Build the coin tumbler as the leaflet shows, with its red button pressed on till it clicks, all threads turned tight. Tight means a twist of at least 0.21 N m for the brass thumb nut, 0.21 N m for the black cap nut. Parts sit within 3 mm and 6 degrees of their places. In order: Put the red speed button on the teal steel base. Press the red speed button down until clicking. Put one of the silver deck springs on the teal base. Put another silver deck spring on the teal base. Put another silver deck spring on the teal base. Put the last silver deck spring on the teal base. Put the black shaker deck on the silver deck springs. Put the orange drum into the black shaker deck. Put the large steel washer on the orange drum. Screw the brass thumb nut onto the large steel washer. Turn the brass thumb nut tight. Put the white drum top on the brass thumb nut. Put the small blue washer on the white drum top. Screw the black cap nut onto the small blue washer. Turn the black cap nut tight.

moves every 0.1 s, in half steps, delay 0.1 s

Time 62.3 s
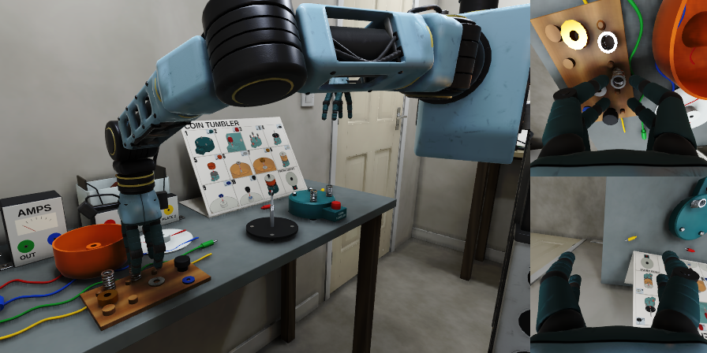C514 R563512528500600500439500421112t519434631i519566631m481566631r481434631e638474525 L445571379500600500447500585020t519518631i519482631m481482631r481518631e498488332

Lt500498499i500504499m500504499r500497499
Lt500493498i500511497m500510497r500490497
Lt500488496i500517493m500517493r500483493
Lt500488496i500518492m500517493r500483493
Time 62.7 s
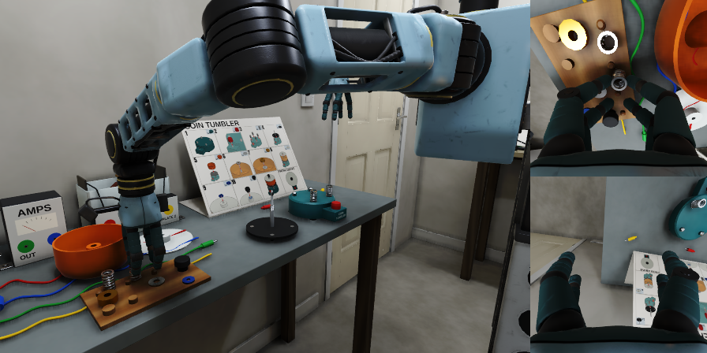C514 R563512528500600500439500421112t519434631i519566631m481566631r481434631e638474525 L445571380500600500447500585014t519516630i519485631m481490629r481510629e498488332

Lt500488496i500519492
Li500518493m500508497r500492497
L504484501t500490497i500516494m500506498r500494498
L504458501t500491497i500515494m500505498r500495498
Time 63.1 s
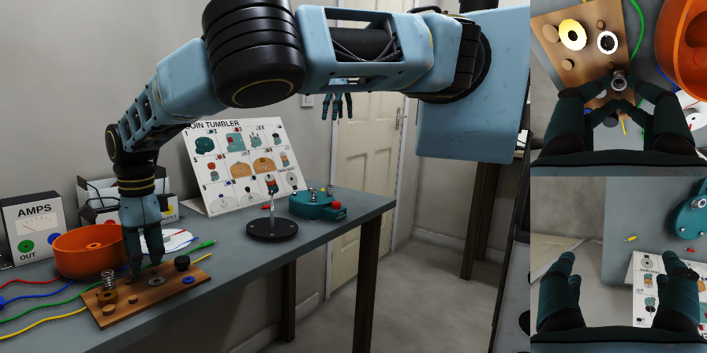C514 R563512528500600500439500421112t519434631i519566631m481566631r481434631e638474525 L445571380500600500447500585014t519515630i519485631m481494627r481506627e498488332

L509424506t500492498i500513495m500503499r500497499
L519394517t500494498i500510496m500501500r500499500
L537386537t500495499i500508497m500499501r500501501
L560396563t500496499i500506498m500497501r500503501
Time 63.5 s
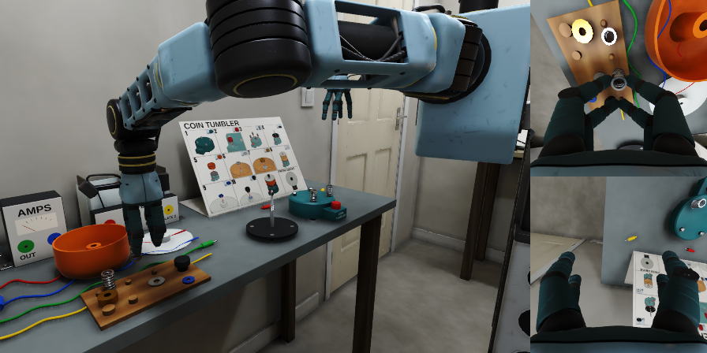C514 R563512528500600500439500421112t519434631i519566631m481566631r481434631e638474525 L447557382499600501447499585014t519515631i519485631m481493628r481507628e500485329

L579422586t500497499i500505498m500496501r500504501e492476517
L592450601t500498499i500504499m500495501r500505501e485476531
L598474608i500503499r500504501
L602488611
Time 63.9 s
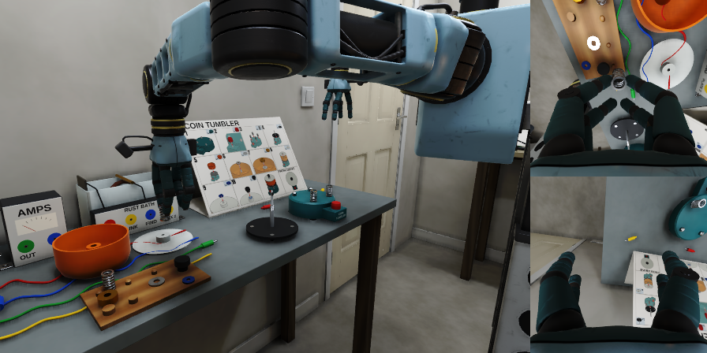C514 R563512528500600500439500421112t519434631i519566631m481566631r481434631e638474525 L460547397499600500447499585016t519516631i519484631m481489629r481512629e499481332

L606496612t500495498i500508497m500503499r500497499
L606500612t500492497i500513495m500508497r500492497
L608500613t500491497i500515494m500510496r500490496
L605500614e476482597
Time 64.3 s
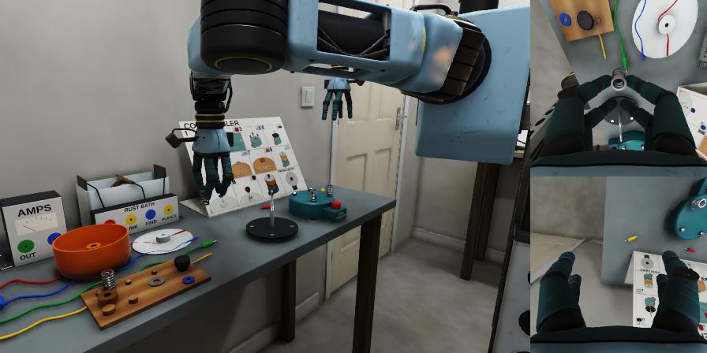C514 R563512528500600500439500421112t519434631i519566631m481566631r481434631e638474525 L476546416499600500447500585014t519515630i519485631m481493628r481507628e495479342

L605500614i500514495m500504498r500496498
L605500614i500512495m500502499r500498499
L606500612t500494498i500511496m500501500r500499500
L606500612i500509497m500500501r500500501
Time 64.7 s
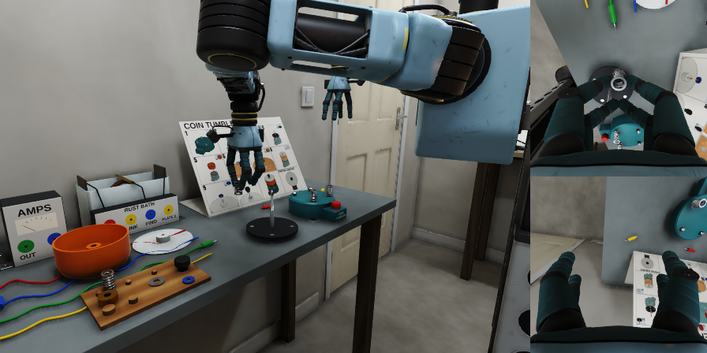C514 R563512528500600500439500421112t519434631i519566631m481566631r481434631e638474525 L492546435499600500447500585014t519515630i519485631m481494628r481507628e492477359

L606500612t500495498m500499500r500501500
L606500612i500508497m500499500r500501500e518496627
L605498614t500496499i500507497m500498500r500501500e530494630
L606500612i500507498
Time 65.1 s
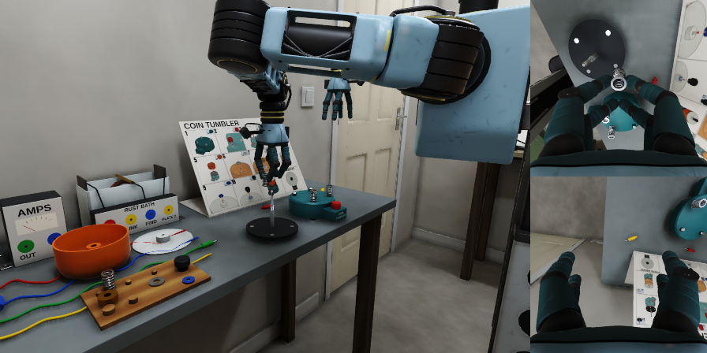C514 R563512528500600500439500421112t519434631i519566631m481566631r481434631e638474525 L508546453499600500447500585015t519515630i519484631m481492628r481508628e494476380

L602504609t500494498i500510496m500502499r500498499
L599512607i500511496m500503499
L582528588
L557544558r500499500
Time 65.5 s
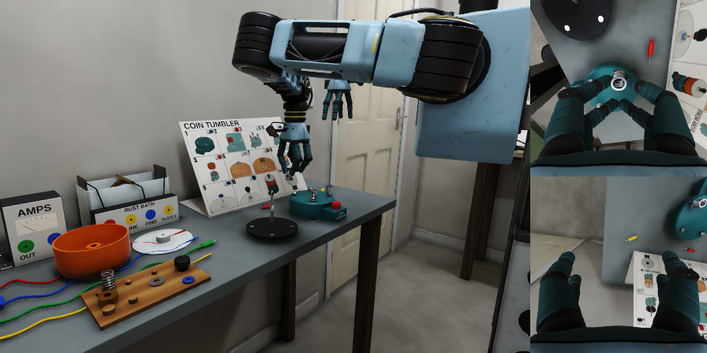C514 R564512529500600500439500421112t519434631i519566631m481566631r481434631e638474525 L524548471499600499447500585014t519515631i519485631m481493628r481507628e501477399

L532548530
hold
Li500510497m500501500
hold
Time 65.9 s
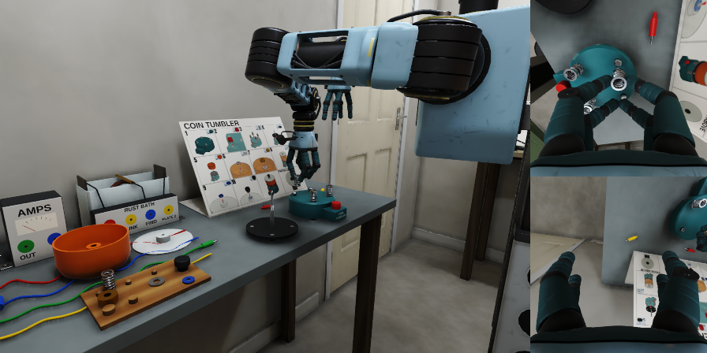C514 R563512528500600500439500421112t519434631i519566631m481566631r481434631e638474525 L527554475500600500447500585014t519515631i519485631m481493628r481508628e504481404

hold
L500500498t500495499i500509497m500499500r500500501
Li500508497r500501500
Lt500496499m500498501r500501501
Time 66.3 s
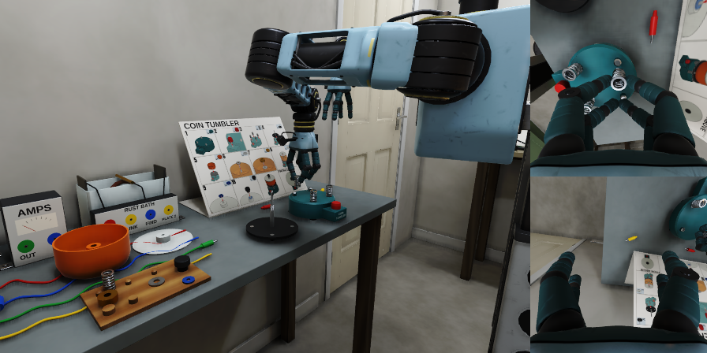C514 R564512529500600500439500421112t519434631i519566631m481566631r481434631e638474525 L528554475500600500447499585015t519516631i519485631m481492628r481508629e504481404

Li500506498m500498501r500502501
Lt500497499i500505498m500497501r500503501
Lt500498499i500504499m500496501r500504501
Li500503499m500496501r500504501
hold
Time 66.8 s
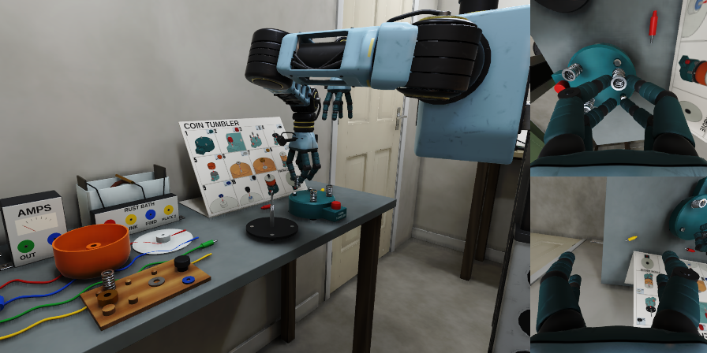C514 R564512528500600500439500421112t519434631i519566631m481566631r481434631e638474525 L527554475500600500447499585016t519516631i519484631m481489629r481512630e504481404

Lt500496499i500507498m500502500r500498500
Lt500493498i500512496m500507498r500493498
L499500496t500492497i500514494m500509496r500491496
Li500512495m500506497r500494497
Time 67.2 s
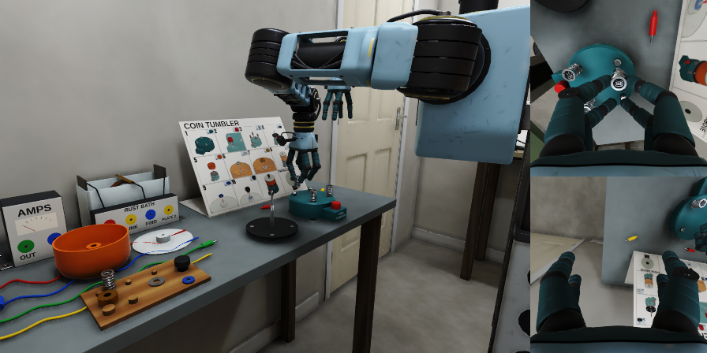C514 R564512528500600500439500421112t519434631i519566631m481566631r481434631e638474525 L527554475500600500447499585014t519515631i519485631m481493628r481508629e504481404

Lt500494499i500509497m500501500r500500499
Lt500496499i500507498m500498501r500503501
L501498496i500506498m500497501
Lt500497499i500505498m500497501r500503501
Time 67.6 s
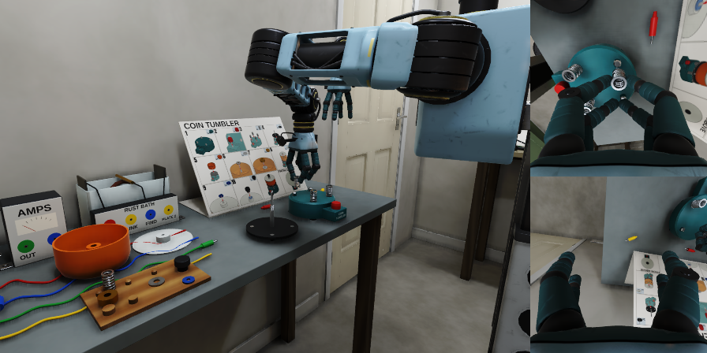C514 R564512528500600500439500421112t519434631i519566631m481566631r481434631e638474525 L527554475500600500447499585015t519516631i519485631m481492628r481509628e504481404

L499500496i500504499m500496502r500504502
L492506490t500498500i501503499m500496502
L485512484r500503501
L485514484
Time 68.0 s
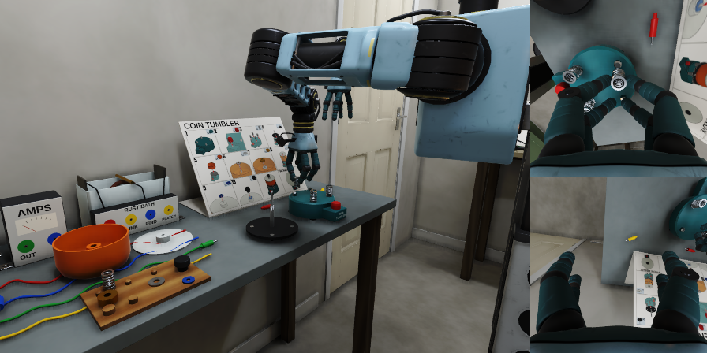C514 R564512528500600500439500421112t519434631i519566631m481566631r481434631e638474525 L526555474500600500447499585016t519516632i519484631m481488630r481512630e503481403

L491514488t500498499i501503499m500498500r500502500
L497510493
L501508496i501502499
L500508498
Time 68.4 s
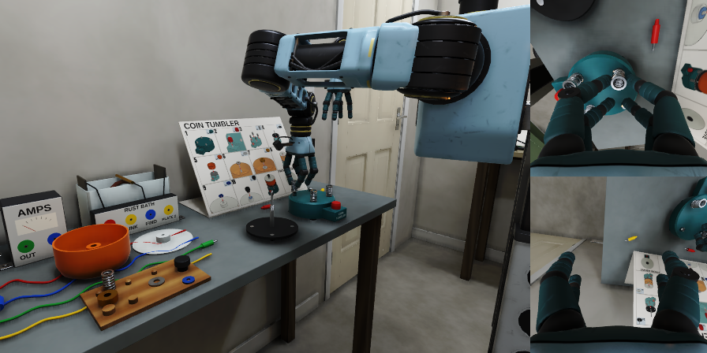C514 R564512528500600500439500421112t519434631i519566631m481566631r481434631e638474525 L525557473500600500447499585016t519516631i519484631m481487630r481514630e503482402

L500510498t500496499i501507498m500503499r500497499
L500514498t500495498i501510497m500506498r500494498
L501518496t500494498i501511497m500507498r500493498
Li501509497r500495499
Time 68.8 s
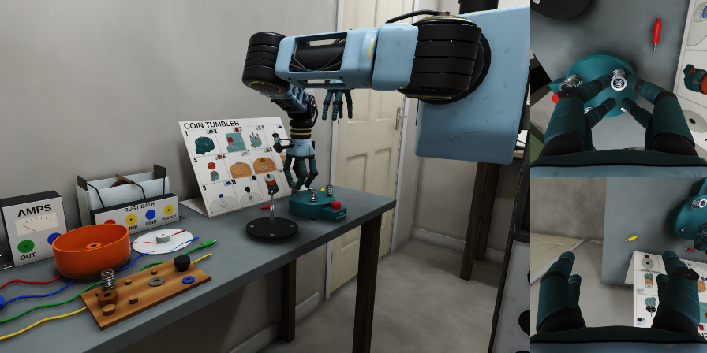C514 R564512528500600500439500421112t519434631i519566631m481566631r481434631e638474525 L525560473500600500447500585015t519515631i519485631m481491629r481510629e503483403

Lt499495499i501508498m500501500r500499500
L500502498t499497499i501506498m500498501r500502501
Li501505498m500496501r500504501
Lt500498499i501504498m500496501r500504501
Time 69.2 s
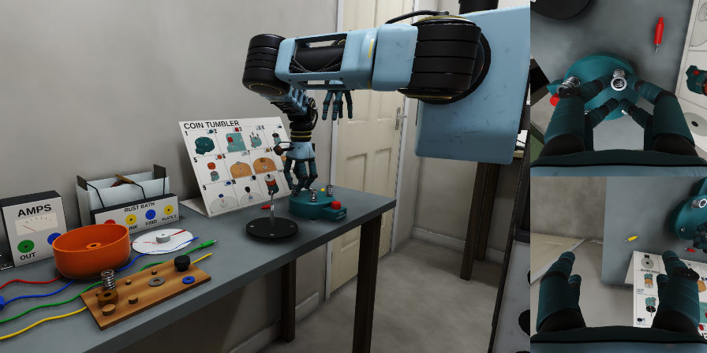C514 R564512528500600500439500421112t519434631i519566631m481566631r481434631e638474525 L525561473500600500447500585015t518516631i519484631m481491629r481509629e503484403

Li501503499m500496501r500504501
Lt500499499i500502499m500499500r500501500
Lt500499500i500501500m500502499r500498499
Lt500502500i500498500m500500499r500500499
Lt500504500i500496500m500498500r500502500
Lt500509500i500492500m500490501r500509501
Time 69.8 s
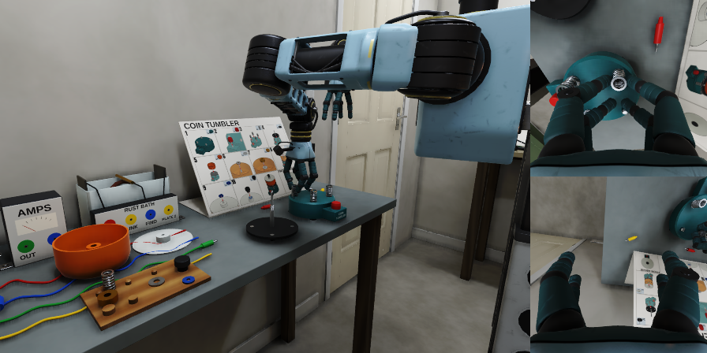C514 R564512528500600500439500421112t519434631i519566631m481566631r481434631e638474525 L525561473500600500447499585019t518518631i519482631m481489629r481512629e503484403

Lt500506500m500489502r500510502
Li500496500r500509501
Lm500494501r500506501
hold
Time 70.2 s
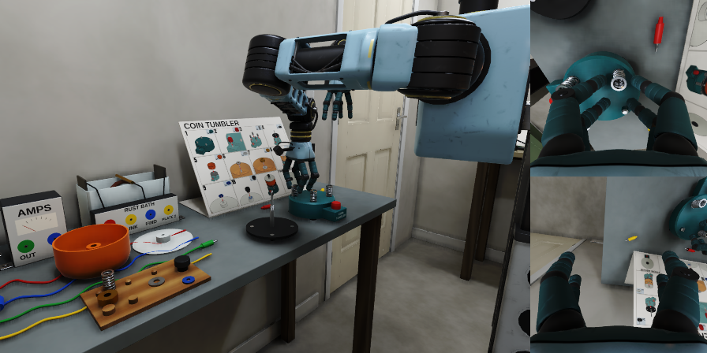C514 R564512528500600500439500421112t519434631i519566631m481566631r481434631e638474525 L525561473500600500447499585031t518524631i519476631m481479631r481521630e503484403

hold
L499474496t500503500i500497500m500496500r500504500
L497446493500498500500m500496500
L484414480500492500500
L469400464498484500500
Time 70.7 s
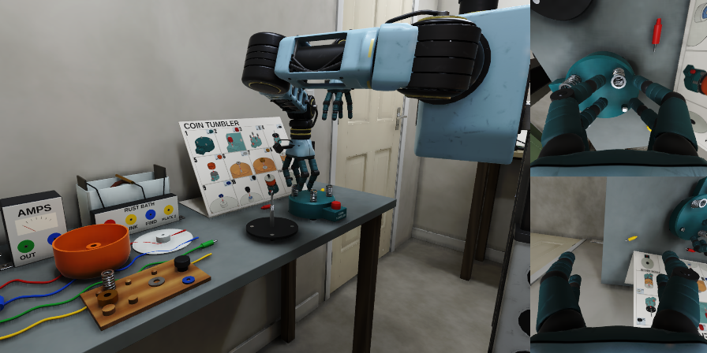C514 R564512529500600500439500421112t519434631i519566631m481566631r481434631e638474525 L525556473500600500447499585036t518526631i519474631m481475631r481525631e502481401

L444412438498472500500
L423436417498462498500
L408464401500454498500
L401482393500450500500
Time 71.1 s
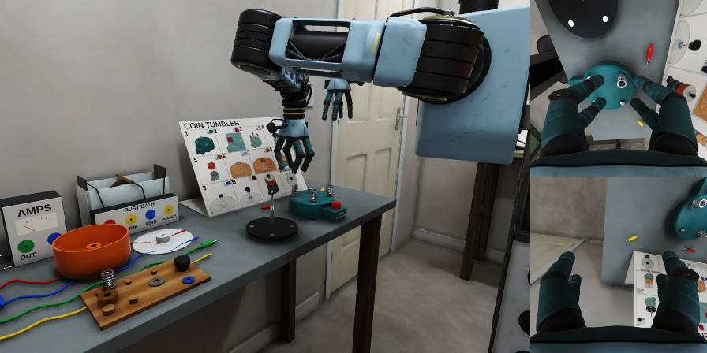C514 R564512528500600500439500421112t519434631i519566631m481566631r481434631e638474525 L516543463500600500434500575037t518527631i519474631m481473631r481526631e496475387

L400494391498450500500e472492389
L398498391498448500500
L398500391498448500500
L398500389498448500500
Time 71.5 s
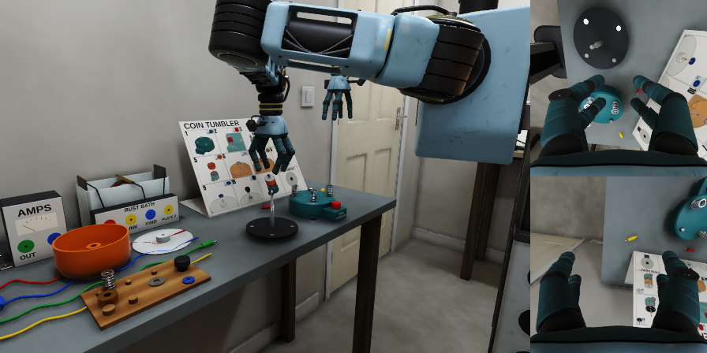C514 R563512528500600500439500421112t519434631i519566631m481566631r481434631e638474525 L500541446500600501416500554037t518527631i519474631m481473631r481526631e492474368

L398502389498448500500
L398502389498450500500
L398502391498448502500
L398500391498448502500e514510421
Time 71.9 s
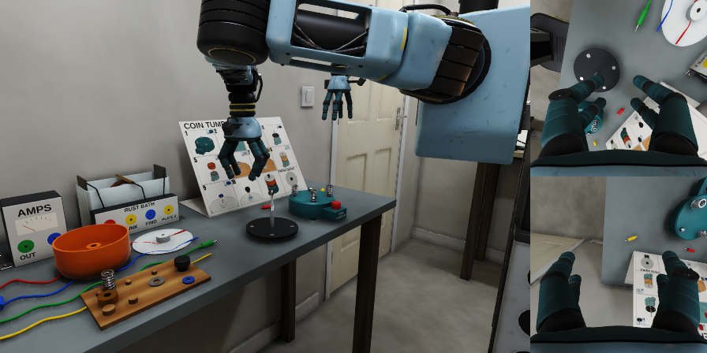C514 R563512528500600500439500421112t519434631i519566631m481566631r481434631e638474525 L483542429501600501404500528037t518527631i519474631m481473631r481526631e493476351

L398500391498448502500e516510428
L398500391500448500500e519506435
L400500391500450500500e516512446
L400500391500450500500e517510453
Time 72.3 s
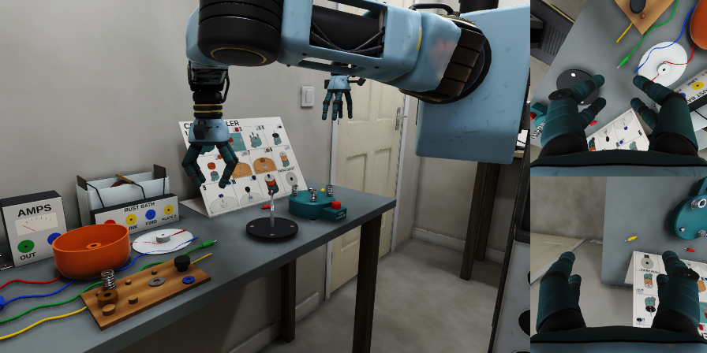C514 R563512528500600500439500421112t519434631i519566631m481566631r481434631e638474525 L466542411500600501400500499037t518527631i519474631m481473631r481526631e496477339

L400500391498450502500
L400500391498448502500
L399504393498448502500
L401512393498450502500
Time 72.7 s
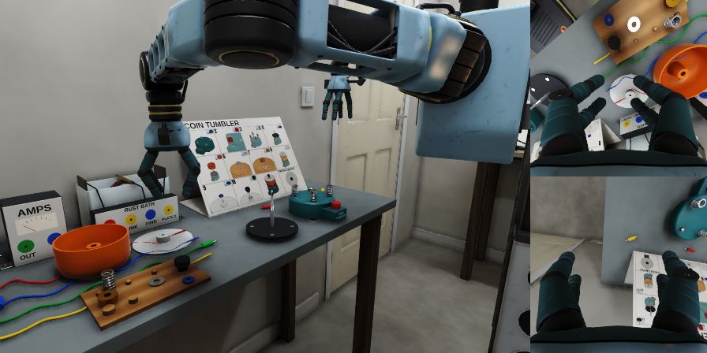C514 R563512528500600500439500421112t519434631i519566631m481566631r481434631e638474525 L450542393501600501404501471037t518527631i519474631m481473631r481526631e498479333

L406532401498452502500
L414558409500456502500
L432586429500466502500
L452606448500476502500
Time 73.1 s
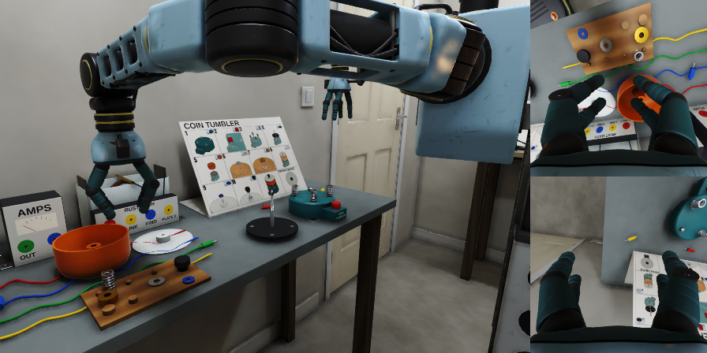C514 R563512528500600500439500421112t519434631i519566631m481566631r481434631e638474525 L435548377501600501415501447037t518527631i519474631m481473631r481526631e497482335

L474602470
L489586485
L499554496499498504500
L502528498
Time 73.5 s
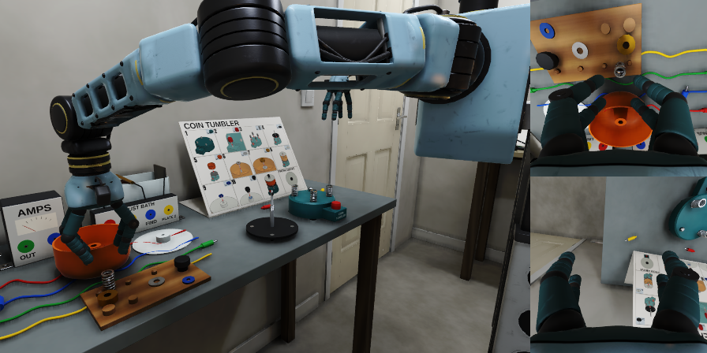C514 R563512528500600500439500421112t519434631i519566631m481566631r481434631e638474525 L430564372501600501420501440037t518527631i519474631m481473631r481526631e496487338

hold
hold
hold
hold
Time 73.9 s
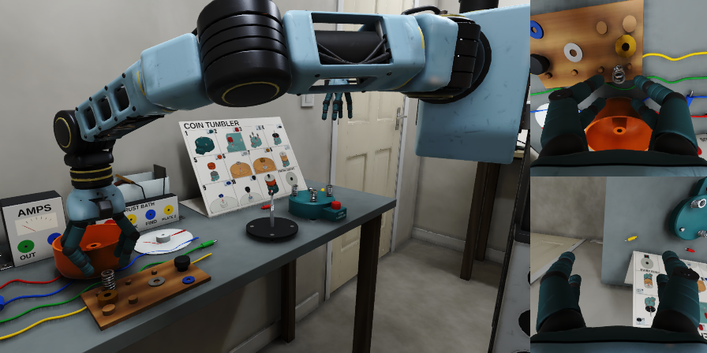C514 R563512528500600500439500421112t519434631i519566631m481566631r481434631e638474525 L430566372500600500420500440037t518527631i519474631m481473631r481526631e496488338

L502498500
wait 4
L503498503
hold
hold
hold
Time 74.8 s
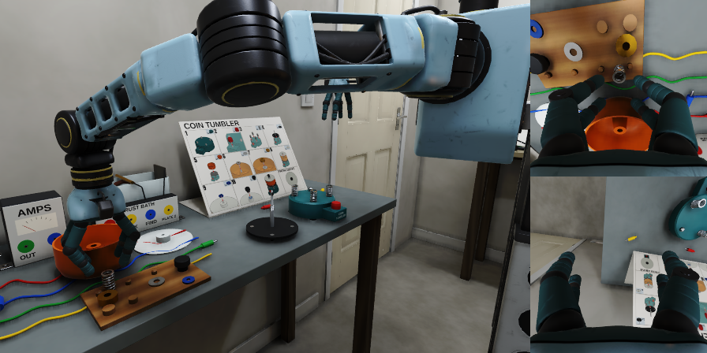C514 R563512528500600500439500421112t519434631i519566631m481566631r481434631e638474525 L430566373500600500420500440037t518527631i519474631m481473631r481526631e496488338

hold
L504498499509498506500
L505498497519498515500
L505498495528498521500
L506498493532498524500
